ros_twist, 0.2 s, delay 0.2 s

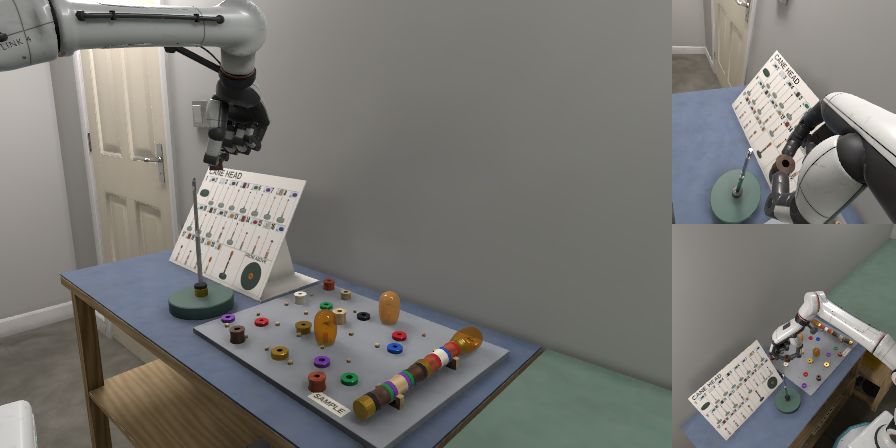R 553 236 315, -22 14 -97, 59 81 -2, 11, tips 25 43 154, 25 86 156, 9 64 89, -14 60 80, -31 60 72. Base. Camera 220 -689 429, 54 80 -24, 83 -56 0

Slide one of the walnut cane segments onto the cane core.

twist: {linear: {x: -0.009, y: 0.036, z: -0.011}, angular: {x: -0.01, y: -0.01, z: -0.02}}
gripper: {position: 0.000}
thumb: {thumb_x: 0.000, thumb_y: 0.000, thumb_z: 0.000}
index: {index_x: 0.000, index_y: 0.000, index_z: 0.000}
middle: {middle_x: 0.000, middle_y: 0.000, middle_z: 0.000}
ring: {ring_x: 0.000, ring_y: 0.000, ring_z: 0.000}
little: {little_x: 0.000, little_y: 0.000, little_z: 0.000}
cmd_vel: {linear: {x: 0.000, y: 0.000}, angular: {z: 0.00}}
